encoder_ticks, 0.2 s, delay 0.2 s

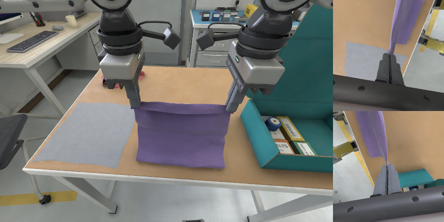R joints 124 47 -107 121 115 -87 -13, 347 -164 171, -1 0 -100, 99 -12 -1, 2. L joints 112 27 -94 108 110 -90 -16, 373 57 171, 0 0 -100, -99 12 0, 2. Torso joints 318. Base. Head -3 46. Camera 121 -4 392, 70 -4 -72, -5 -100 0
3463,2584,834,3424,3357,1061,1895,2,3322,2352,980,3272,3304,1026,1861,2,318,0,0,2048,2015,2570

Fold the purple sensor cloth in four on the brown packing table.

3421,2563,799,3362,3310,1093,1847,5,3280,2329,956,3203,3258,1043,1811,4,318,0,0,2048,2015,2570
